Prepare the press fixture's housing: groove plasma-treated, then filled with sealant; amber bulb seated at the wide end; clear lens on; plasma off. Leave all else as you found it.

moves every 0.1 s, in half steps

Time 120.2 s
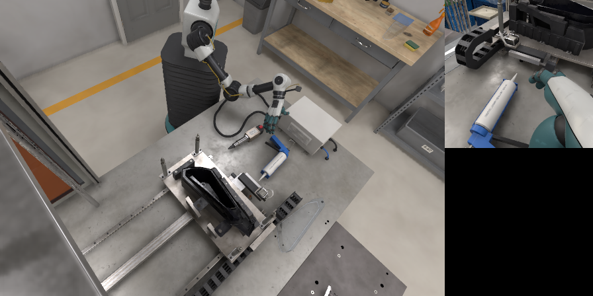C559 R604746437543584467439501421096t515464606i521630607m504630608r487631605l469625583e543756501

R500532502509504509500t500504504i500493505m500494505r500493506l502495506
R502564502519508516500t500512510i500487510m500488510r500487510l503490511
R502586502524510520500i500488510m500488510r500487510l502489511
R502586502524508520500t500509507i500489508m500487509r500487509l501489510
R500588502522508518500t500506504i500488508m500487508r500488507l500489509
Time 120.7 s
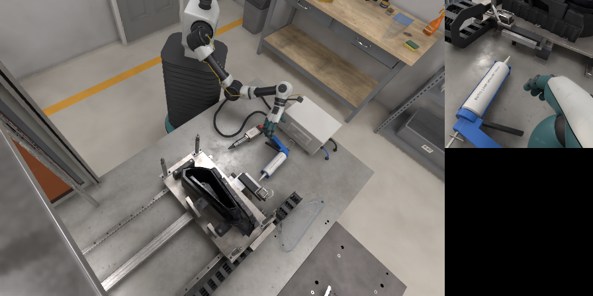C559 R604761438532592477434504425096t515475616i521616618m504617620r488616616l472613596e544755502

R498586502517506514500t500504502i500494503m500494503r500495503l500494504
R498558502509504507500t500504502i500493504m500494503r500495503l500495503
Rt500505503r500497502
Rt500507504m500499500
Rt500505501i500495502m500496501
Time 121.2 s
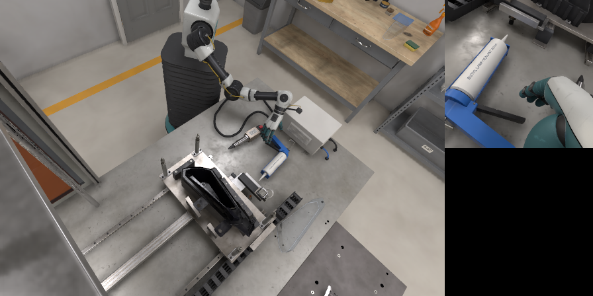C559 R604773438525595484432506427096t515483621i521606624m504607625r488607622l472605602e544755502

Rt500501500i501500500m500499500
R498510502t500504501i500501500m500501500
R498534502500500502500t500502502m500501500l501498502
R498550504
R500546504t500500501l500499501
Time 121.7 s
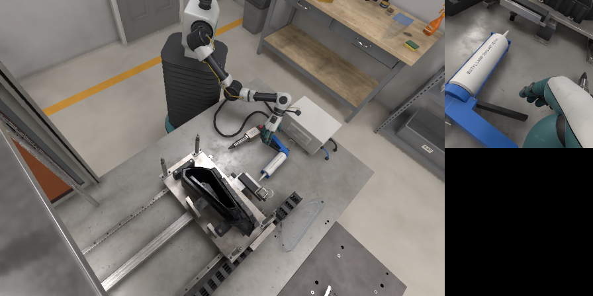C559 R604777438525596484432506427096t515488623i521606624m504607625r488607622l472604602e543757503

R500536504l500501499
R498532502
R498526502
R498512502
Rl499503498
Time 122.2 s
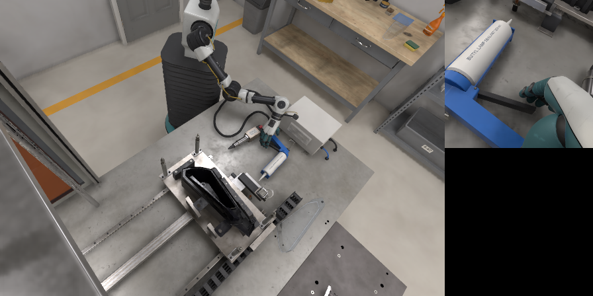C559 R604786438525596484432505427096t515488623i521606624m504606625r488607622l473601604e542759503

hold
hold
Rt500504501i500496501m500495500r500495500l499495503
hold
Rm500495500r500495500l500495502
Rt500506500i500494500m500495500r500496500l500495502
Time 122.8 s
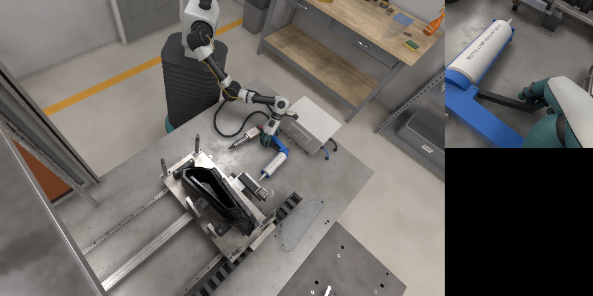C559 R604786438525596484432505427094t515492624i521601625m504601625r488601622l473593608e542759503

Rt500506500m500495500r500495500l500495502
Rt500505500i500495500m500495500r500495500l499494501
Rt500505500i500495500m500495500r500495500
Rt500506500i500495500m500495500r500495500l500496500
Rt500506500i500495500m500495500r500495500l500496500
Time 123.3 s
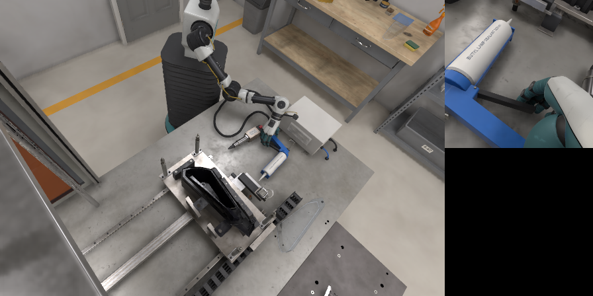C559 R604786438525596484432505427077t515501624i521592625m504594625r488594622l472585609e542759503

Rt500506500i500495500m500499500r500495500l500496500
Rt500505500i500495500r500495500l500496500
Rt500501500i501500500r500495500l500496500
Rt500509500i500495500m500497500l500507500
Rt500519499i500490500m500494500l500508500
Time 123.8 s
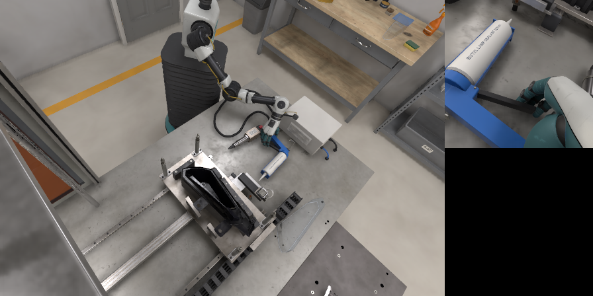C559 R604786438525596484432505427070t516506624i521590625m504593625r488586622l472585610e542759503

Rt501526498i499485500m500491500
hold
Rt501525497i500484499m500490499r500498500l500498500
Rr500497500
hold
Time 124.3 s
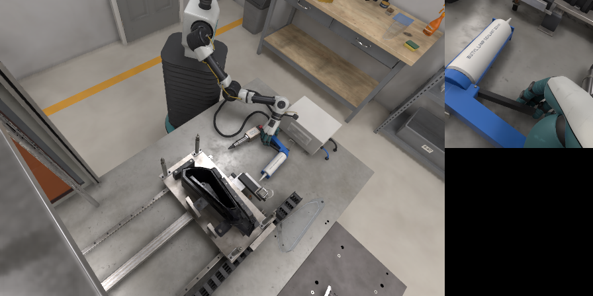C559 R604786438525596484432506427063t516510625i521587625m504590625r488584622l472586610e542759504

hold
hold
R502472496489504489500
R509448491478506478500
R515432485471506469500
R520434484470506471500
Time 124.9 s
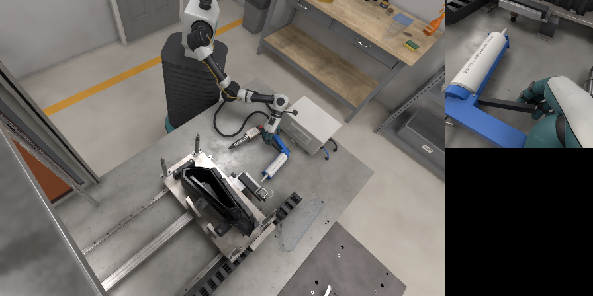C559 R606781436532591476430506429061t515511624i521587625m504588625r488583622l472586609e540760504

R524438478470506473500i499484500m501497500r500501500
R528442474472506475500
R533444471476506480500
R535448469479504484500t504523496i500478498m500495500r500496500l500496500
R537450463485504491500
